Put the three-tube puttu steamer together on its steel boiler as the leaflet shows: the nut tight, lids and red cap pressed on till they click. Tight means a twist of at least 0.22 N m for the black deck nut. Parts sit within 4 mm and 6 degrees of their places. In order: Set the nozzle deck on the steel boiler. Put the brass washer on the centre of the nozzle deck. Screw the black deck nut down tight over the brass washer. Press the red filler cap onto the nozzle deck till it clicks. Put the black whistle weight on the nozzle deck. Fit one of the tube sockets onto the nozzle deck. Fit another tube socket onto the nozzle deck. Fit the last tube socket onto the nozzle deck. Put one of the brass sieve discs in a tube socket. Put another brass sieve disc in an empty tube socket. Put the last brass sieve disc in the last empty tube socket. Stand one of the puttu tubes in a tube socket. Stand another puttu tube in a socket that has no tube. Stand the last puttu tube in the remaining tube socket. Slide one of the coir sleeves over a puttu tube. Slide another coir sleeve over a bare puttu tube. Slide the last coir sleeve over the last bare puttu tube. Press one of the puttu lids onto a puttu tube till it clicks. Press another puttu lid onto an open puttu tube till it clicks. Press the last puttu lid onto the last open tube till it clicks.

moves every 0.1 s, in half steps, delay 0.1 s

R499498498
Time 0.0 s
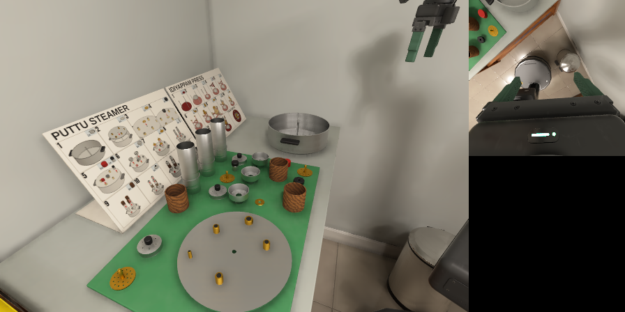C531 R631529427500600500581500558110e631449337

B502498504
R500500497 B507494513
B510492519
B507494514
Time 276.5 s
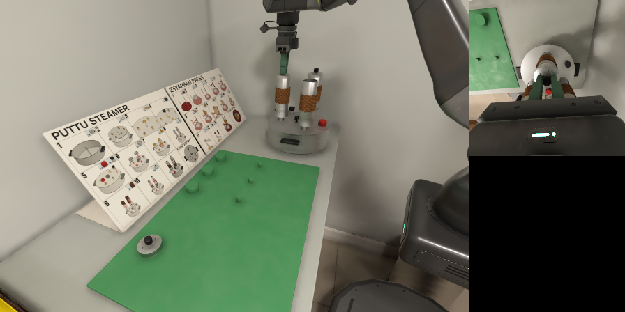C531 R546546485500600500539500592016e586475402

hold
hold
R500508496
R500514496
R499520498
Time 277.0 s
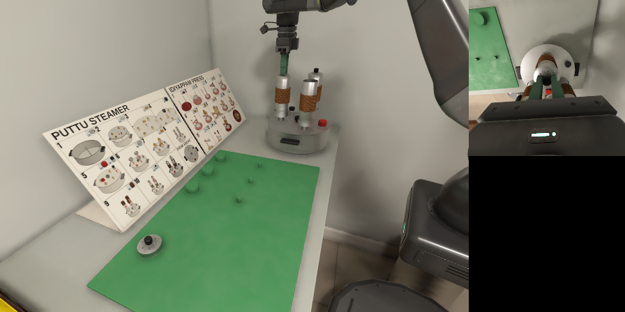C531 R546546485500600501539499592016e586475402

R499524498
R501526497
hold
R499524498
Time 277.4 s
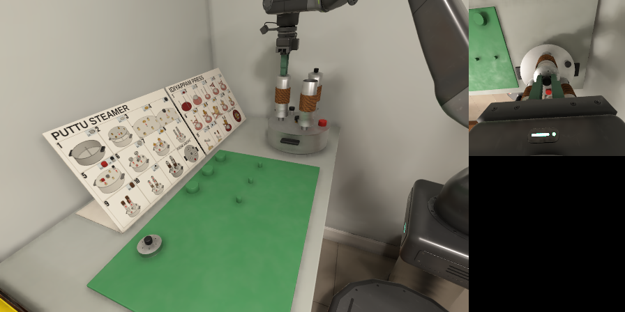C531 R546547485500600501539499592016e586475402

hold
R499522498
R499512498
R499500498497500499516
R501498497
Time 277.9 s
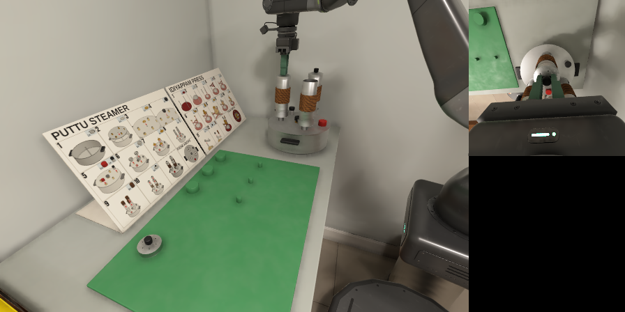C531 R546547485500600501539499592016e586475402

hold
hold
hold
hold
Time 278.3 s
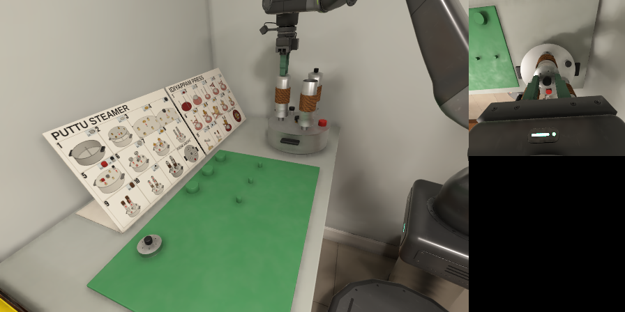C531 R546547485500600500539500592032e586475402

R499494498
R499476498
R500458496
R496450489
R488458479
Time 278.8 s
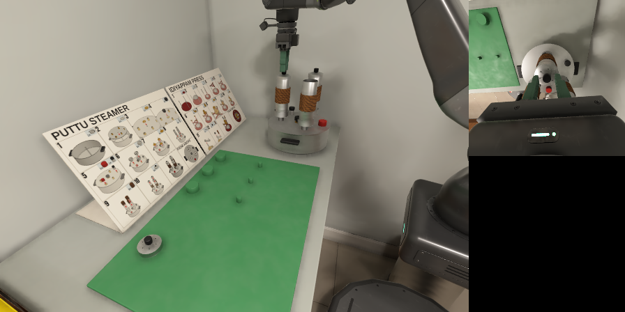C531 R546542485500600500539500592032e586475401

R476484460
R464508441
R452524427
R445532421
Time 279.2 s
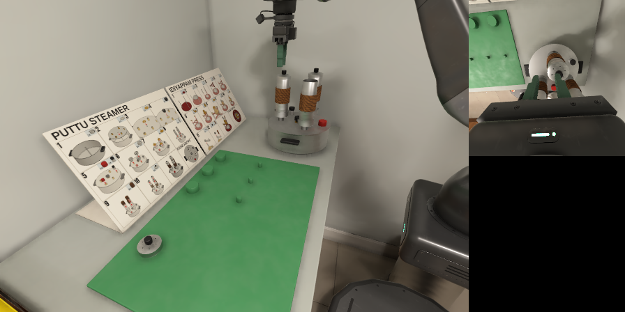C531 R541538477500600500539500592032e585471396

R444534417
R444534417
R446534416
R446534416
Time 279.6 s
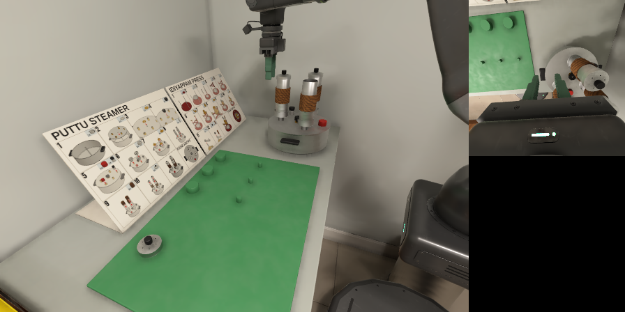C531 R528546459500600500539500592032e582468386

R446534416
R444534419
R444534419
R446536418
